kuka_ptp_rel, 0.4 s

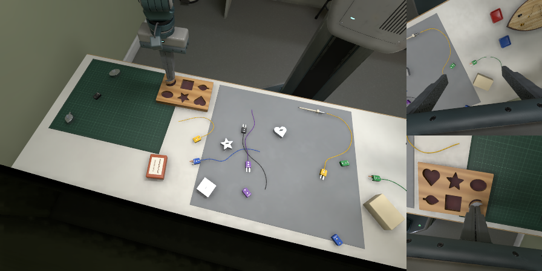R joints 84 79 -83 109 -91 91 12, 497 -510 836, 0 1 -100, 31 -95 0, 0. L joints 84 42 -59 123 -78 115 -97, 480 204 971, 0 0 -100, 0 100 0, 128. Torso joints 586. Base. Camera 864 -200 1359, -38 -18 -91, -48 88 3

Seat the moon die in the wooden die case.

R: PTP_REL {A1 0.03, A2 -0.04, A3 0.07, A4 0.04, A5 0.03, A6 0.08, A7 0.08}
R: GRIP(0.5)
L: PTP_REL {A1 0.03, A2 -0.03, A3 -0.01, A4 0.02, A5 0.02, A6 0.01, A7 0.06}
